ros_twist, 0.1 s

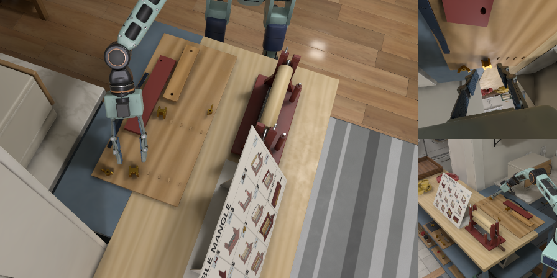R 766 -333 67, 68 14 -72, -18 98 2, 54. Base. Camera 1169 -136 1108, -42 2 -91, -8 100 5

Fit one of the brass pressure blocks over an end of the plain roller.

twist: {linear: {x: 0.049, y: 0.008, z: -0.062}, angular: {x: 0.00, y: 0.02, z: -0.07}}
gripper: {position: 0.045}
cmd_vel: {linear: {x: 0.000, y: 0.000}, angular: {z: 0.00}}
